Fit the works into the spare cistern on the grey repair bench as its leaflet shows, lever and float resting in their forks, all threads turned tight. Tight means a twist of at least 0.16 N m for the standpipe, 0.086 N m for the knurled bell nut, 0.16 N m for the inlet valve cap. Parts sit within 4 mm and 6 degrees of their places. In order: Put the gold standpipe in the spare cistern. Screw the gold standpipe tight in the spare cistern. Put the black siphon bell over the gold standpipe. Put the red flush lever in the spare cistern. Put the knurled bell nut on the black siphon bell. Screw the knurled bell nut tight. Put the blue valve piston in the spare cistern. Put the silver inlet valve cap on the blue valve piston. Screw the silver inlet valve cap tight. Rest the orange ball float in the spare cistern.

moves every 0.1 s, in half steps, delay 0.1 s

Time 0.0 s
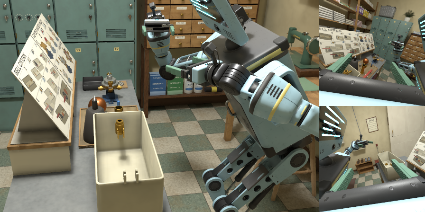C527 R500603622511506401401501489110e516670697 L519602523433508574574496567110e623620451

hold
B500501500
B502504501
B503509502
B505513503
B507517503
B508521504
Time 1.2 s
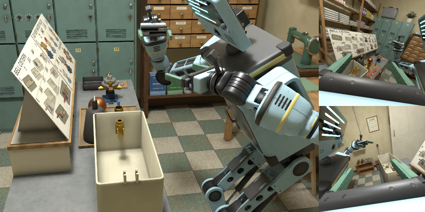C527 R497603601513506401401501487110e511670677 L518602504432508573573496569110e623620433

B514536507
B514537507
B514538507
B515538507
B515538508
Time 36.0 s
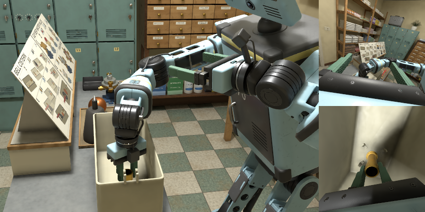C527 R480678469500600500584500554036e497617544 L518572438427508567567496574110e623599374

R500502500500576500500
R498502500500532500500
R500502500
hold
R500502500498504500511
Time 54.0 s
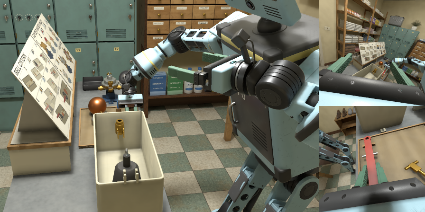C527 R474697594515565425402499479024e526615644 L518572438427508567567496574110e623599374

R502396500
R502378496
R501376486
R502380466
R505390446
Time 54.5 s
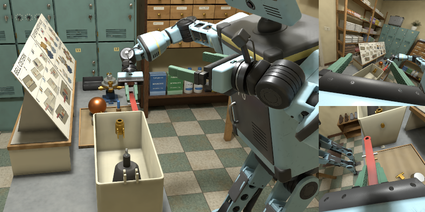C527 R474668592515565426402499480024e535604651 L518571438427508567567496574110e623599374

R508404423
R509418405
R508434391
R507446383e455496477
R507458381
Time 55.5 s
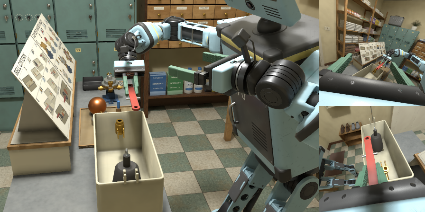C527 R478638534515565425402499480024e517602640 L518572438427508567567496574110e623599374

R507494371e429494416
R507496373e433490408
R507498373e438492401
R507502373e444496395
R507502373498500500500e454494390
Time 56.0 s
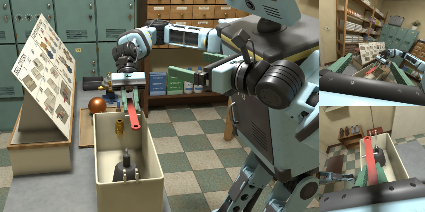C527 R481637499515565425402499479024e498600617 L518572438427508567567496574110e623599374

R507506371e461496384
R507508371e471498381
R507514375e479504381
R506516388e490508390
R505524404e497514406
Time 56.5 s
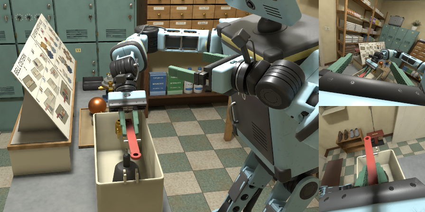C527 R483639465516564425402499479024e489599585 L518572438427508567567496574110e623599374

R500526432498500500500e500516432
R500530460
R497518484
hold
hold
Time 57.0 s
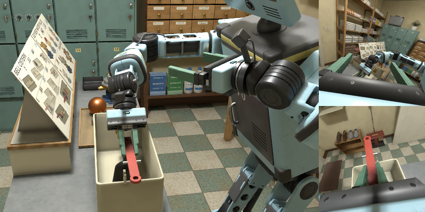C527 R484645452516564425402499479024e489603569 L518572438427508567567496574110e623599374

hold
hold
R496514500498500500500
R494530500
R496532502
R498522500498502500500
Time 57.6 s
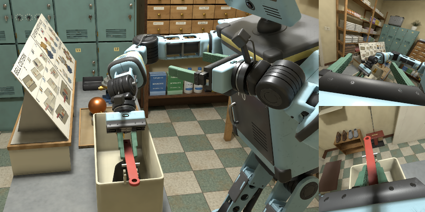C527 R483648452516564425402499479024e489605569 L518572438427508567567496574110e623599374

R500518500
R502520500
R502532502
R498540502
R500538504
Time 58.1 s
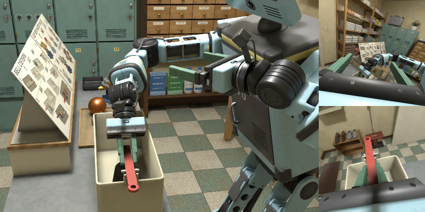C527 R483652452515561422402498480024e489609570 L518571438427508567567496574110e623599374

R500532502
R500528502
hold
R500526502
R500518502506498498500
R500510502504498498500
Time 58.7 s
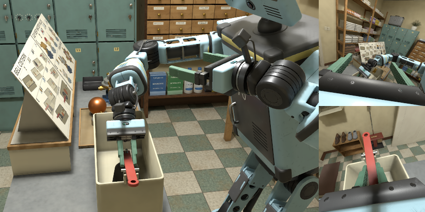C527 R483653452515560422402498480024e489610570 L518572438427508567567496574110e623600374

R502502502502498500500
R502496502500498500500
hold
R500494500
hold
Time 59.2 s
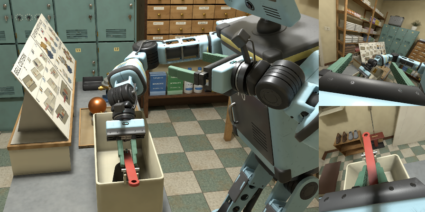C527 R483653452516561422402499479024e489610570 L518572438427508567567496574110e623600374

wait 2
R502500500
R502502500500500498500
R502502500504500500500
R500504500506500502500
R500504500506500502500
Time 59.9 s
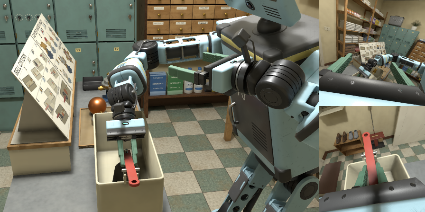C527 R483653452516562423402499479024e489610570 L518571438427508567567496574110e623599374

R500508502508500502500
R498508502510500501500
R500508500510500501500
R500512502510500501500
R500508500508502504500
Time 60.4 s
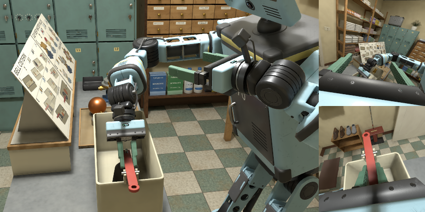C527 R483656452515568429402499479024e489607567 L518571438427508567567496574110e623599374

R500506500504500502500
R500506500502500500500
R500504502
hold
hold
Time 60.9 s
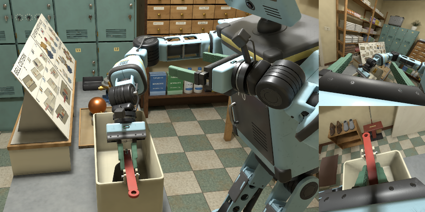C527 R483657452513572432402499480024e489605564 L518572438427508567567496574110e623599374

hold
R500502500500500500511
hold
hold
hold
hold
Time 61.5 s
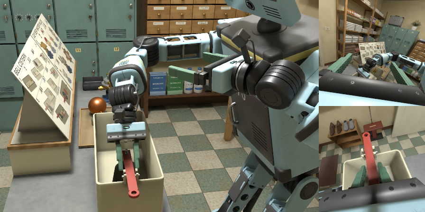C527 R483657452514572432402499480035e489605564 L518572438427508567567496574110e623599374

hold
R500478500
R500454502
R497438514498498502500
R494440534498496504500
R486452563498492506500e495472560
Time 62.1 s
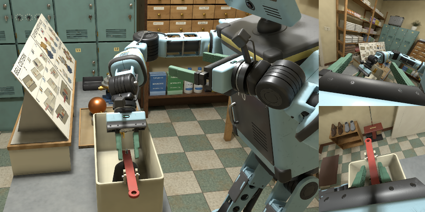C527 R483647454513572432402498479035e489601567 L518572438427508567567496574110e623599374

R479470589499486510500
R474484608497480518500
R473494620495476522500
R471500626495472524500
R471506626495470526500
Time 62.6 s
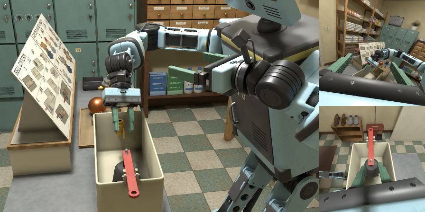C527 R476641481513572432408482464035e489598590 L518572438427508567567496574110e623599374

R473512624495470526500e534516600
R471514624495470526500e539514596
R471514624495470526500e541514586
R471520626499470526500e542514578
R471520626508470528500e540504564
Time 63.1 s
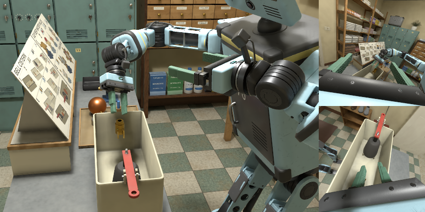C527 R469644515513573433429460442035e499603617 L518572438427508567567496574110e623599374

R471524626518470529500e537494552
R471528628524470529500e532490542
R467530630528468528500
R469534628529466524500
R469536628529466522500
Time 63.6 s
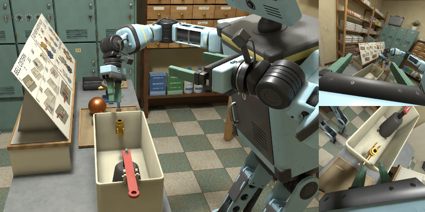C527 R461651550510586451461458418035e509602632 L518572438427508567567496574110e623599374

R469540626529464522500
R469544626529462520500
R471550624531462518500e515498515
R471558620531464516500e515500513
R470568612531466514500e506508506
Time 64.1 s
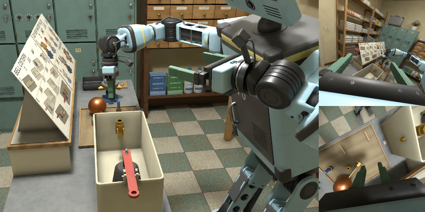C527 R454662581505597475495475403035e515602638 L518572438427508567567496574110e623599374

R474580604531470510500e502514500
R481586581524478507500e498518496
R485582553516488505500
R492572529
R495550510502498502500
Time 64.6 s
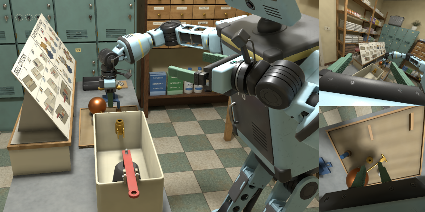C527 R448684606500600499520499402035e515606638 L518572438427508567567496574110e623599374

R498526502
R500508500
hold
R500500500
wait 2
R500512502502500500500
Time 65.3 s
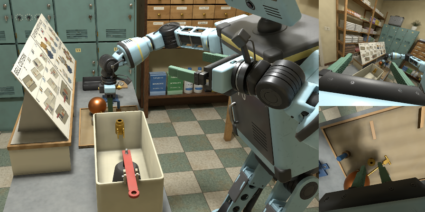C527 R447689607500600499521499402035e514608637 L518572438427508567567496574110e623599374

R502526502
R502538502502500500500
R500540500
R498532500
R500522500
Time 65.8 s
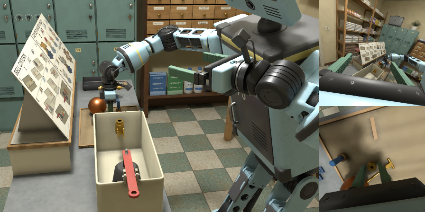C527 R448697607500600501521501402035e513611635 L518572438427508567567496574110e623599374

R500512500
hold
hold
R500500500500500500477
hold
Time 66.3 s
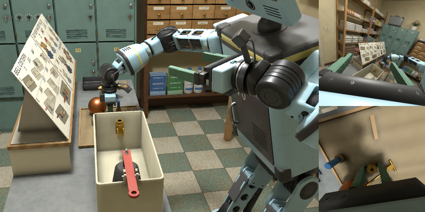C527 R447699607500600501521501402035e512612634 L518572438427508567567496574110e623599374

hold
hold
hold
hold
R500478498
R502452496
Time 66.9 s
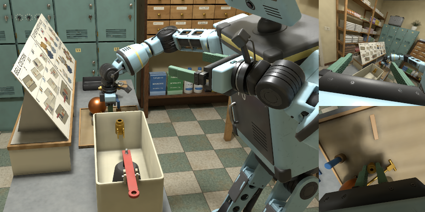C527 R448699607500600501521501402023e512612634 L518572438427508567567496574110e623599374

R503426486500498502500
R508410471500494500500
R513404447500486498500
R518410425500480498500
R521420409500478500500e481472485
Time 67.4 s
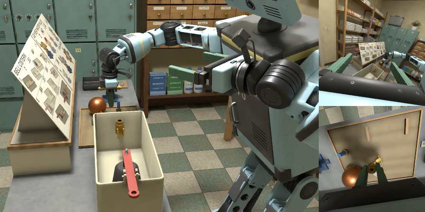C527 R450677599499600501528501404023e515606637 L518571438427508567567496574110e623599374

R522426401500476500500
R524436396500474498500
R526444390498474498500
R526450388498474500500
R526452386500474500500
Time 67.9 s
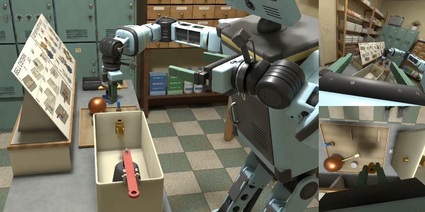C527 R456659571499600500549500413023e508600630 L518572438427508567567496574110e623599374

R526456386500474500500e456480434
R528460384500474500500e458478428
R528464384500474498500e459480420
R527468382498474498500e461484414
R527468382498474500500
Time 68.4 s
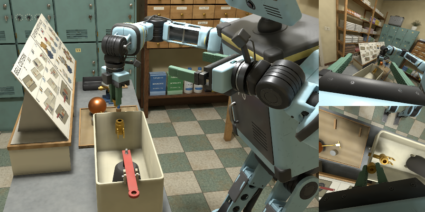C527 R463648539500600500569500428023e496595612 L518572438427508567567496574110e624599374

R527468382500474502500
R527468380500474500500
R527472380498474500500
R527476380498474500500
R527478380498476500500
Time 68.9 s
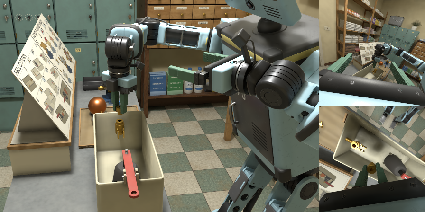C527 R471640507500600500585500447023e489592585 L518572438427508567567496574110e623599374

R527480380498478500500
R527484382500480502500
R524492392500486502500e524486394
R521502409498492500500
R513512439498496500500
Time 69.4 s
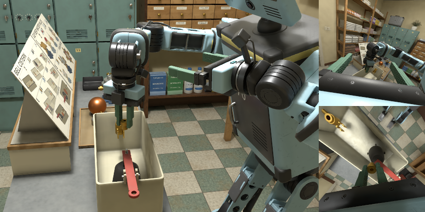C527 R478636476500600500593500462023e492588554 L518572438427508567567496574110e623599374

R506520466
R503514484
hold
hold
hold
hold
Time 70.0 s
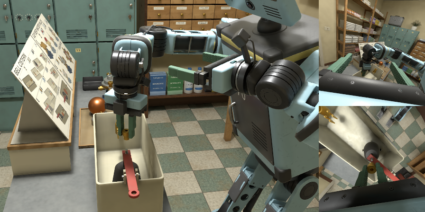C527 R480639469500600499593500463023e495590545 L518572438427508567567496574110e623599374

R498520500
R498536498502500502500
R498540498
R500530498
R500524500
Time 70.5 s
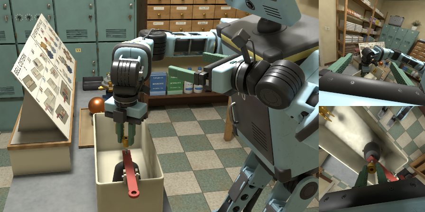C527 R479646468499600500593501463023e495593544 L518572438427508567567496574110e623599374

R500518502
R500518500
R500520500
hold
R498508500
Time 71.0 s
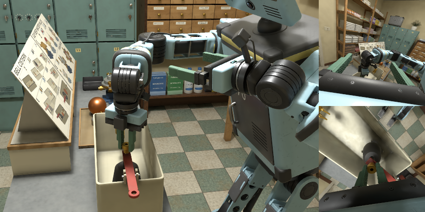C527 R480651468499600500593501463023e495596544 L518571438427508567567496574110e623599374

hold
hold
R498508500500550500500
R498508500500598500500
R498508500500616500500
R498508500500620500500
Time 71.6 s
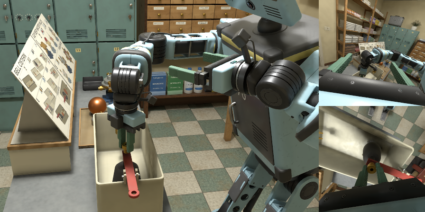C527 R480651468499600500567501426023e495596544 L518572438427508567567496574110e623599374

R500508500498620500500
R500508500498620500500
R500508500500620500500
R500508498498618500500
R500508498498618502500
